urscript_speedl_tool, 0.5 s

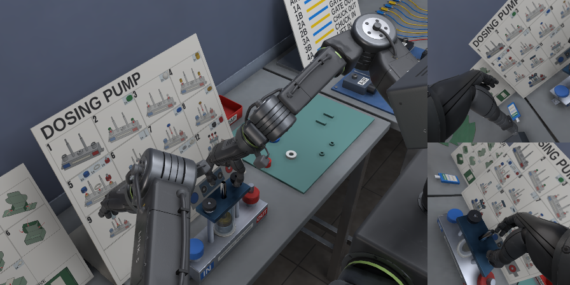R 11 756 736, 3 100 -1, -97 4 25, 40, tips 14 15 104, 20 67 105, 5 67 105, -8 34 55, -18 32 50. L -139 632 523, 0 100 0, 76 0 -65, 81, tips 13 10 103, 18 -89 104, 3 -90 105, -11 -90 102, -24 -88 86. Base. Camera 934, -1 66 75, 100 2 0

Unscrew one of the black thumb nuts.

speedl(in_tool([-0.021, -0.028, -0.005, -0.08, 0.00, 0.00]), a=5) # right
rq_move(119) # right
set_thumb([-0.001, -0.003, 0.000]) # right
set_index([0.000, 0.000, 0.000]) # right
set_middle([0.000, 0.000, 0.000]) # right
set_ring([0.000, 0.000, 0.000]) # right
set_little([0.000, 0.000, 0.000]) # right
speedl(in_tool([0.001, -0.001, 0.000, 0.00, 0.00, 0.00]), a=5) # left
rq_move(0) # left
set_thumb([0.000, 0.000, 0.000]) # left
set_index([0.000, 0.000, 0.000]) # left
set_middle([0.000, 0.000, 0.000]) # left
set_ring([0.000, 0.000, 0.000]) # left
set_little([0.000, 0.000, 0.000]) # left
set_base([0.000, 0.000, 0.000])
